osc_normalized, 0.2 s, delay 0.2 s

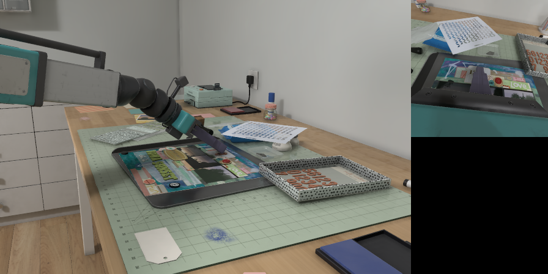R 363 791 32, 56 56 -60, 71 -71 0, 0. Camera 698 -136 336, -37 89 -27, 93 38 0

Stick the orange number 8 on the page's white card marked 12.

[0.000, 0.001, -0.003, 0.000, 0.000, 0.000, 1.00]
